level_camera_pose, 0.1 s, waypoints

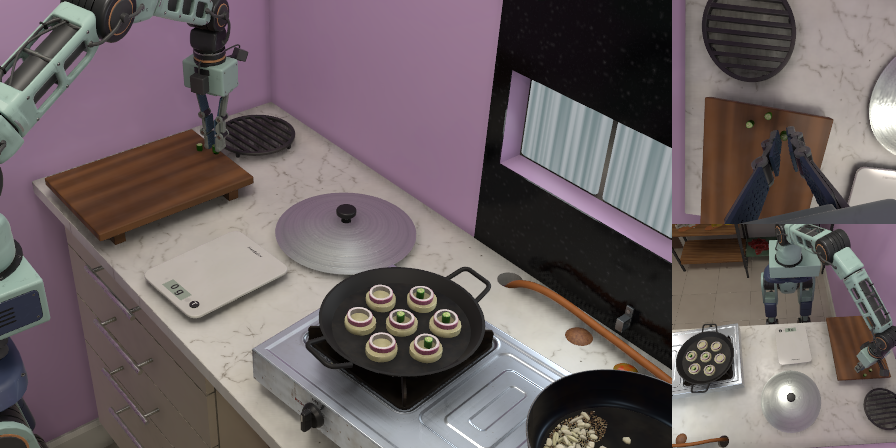R -236 999 1730, 0 100 0, 89 0 -46, 13. Base. Camera 1101, 1 57 82, 100 -2 0
R441750682500600500589500454013 B500500500

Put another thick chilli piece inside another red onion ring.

R441748682500600500589500454012
